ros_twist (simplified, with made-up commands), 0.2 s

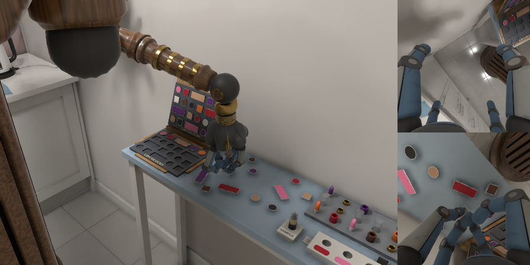R 466 -373 55, 10 -4 -99, 31 95 0, 8, tips 0 -9 179, 34 0 132, 0 18 178, 17 0 149. L 642 258 328, 0 0 -100, 0 -100 0, 195, tips 0 110 179, 110 0 179, 0 -110 179, -110 0 179. Base. Camera -353 -693 709, 76 39 -52, 46 -89 0

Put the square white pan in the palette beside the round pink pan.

right_twist: {linear: {x: 0.067, y: 0.234, z: -0.001}, angular: {x: 0.00, y: 0.01, z: 0.02}}
right_gripper: {position: 0.000}
right_thumb: {thumb_x: 0.000, thumb_y: 0.000, thumb_z: 0.000}
right_index: {index_x: 0.000, index_y: 0.000, index_z: 0.000}
right_middle: {middle_x: 0.000, middle_y: 0.000, middle_z: 0.000}
right_ring: {ring_x: 0.000, ring_y: 0.000, ring_z: 0.000}
left_twist: {linear: {x: 0.000, y: 0.000, z: 0.000}, angular: {x: 0.00, y: 0.00, z: 0.00}}
left_gripper: {position: 0.195}
left_thumb: {thumb_x: 0.000, thumb_y: 0.000, thumb_z: 0.000}
left_index: {index_x: 0.000, index_y: 0.000, index_z: 0.000}
left_middle: {middle_x: 0.000, middle_y: 0.000, middle_z: 0.000}
left_ring: {ring_x: 0.000, ring_y: 0.000, ring_z: 0.000}
cmd_vel: {linear: {x: 0.000, y: 0.000}, angular: {z: 0.00}}
